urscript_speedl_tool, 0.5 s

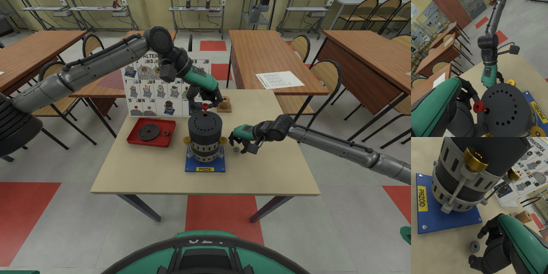R 135 513 355, 0 100 0, -70 0 72, 22, tips 15 21 125, 15 73 125, 6 44 74, -10 40 66, -21 39 60. L -1 317 371, 0 100 -1, -99 0 -16, 9, tips 18 -30 107, 18 -62 108, 7 -45 64, -10 -42 57, -22 -41 52. Base. Head 0 48. Camera 1364, 0 78 63, 100 0 0

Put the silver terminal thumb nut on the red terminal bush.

speedl(in_tool([0.001, 0.000, 0.013, 0.00, 0.00, 0.00]), a=5) # right
rq_move(195) # right
set_thumb([0.000, 0.000, 0.000]) # right
set_index([0.000, 0.000, 0.000]) # right
set_middle([0.000, 0.000, 0.000]) # right
set_ring([0.000, 0.000, 0.000]) # right
set_little([0.000, 0.000, 0.000]) # right
speedl(in_tool([0.001, -0.002, 0.013, 0.00, 0.00, 0.00]), a=5) # left
rq_move(255) # left
set_thumb([0.000, 0.000, 0.000]) # left
set_index([0.000, 0.000, 0.000]) # left
set_middle([0.000, 0.000, 0.000]) # left
set_ring([0.000, 0.000, 0.000]) # left
set_little([0.000, 0.000, 0.000]) # left
set_base([0.000, 0.000, 0.000])
set_head([0.00, 0.00])
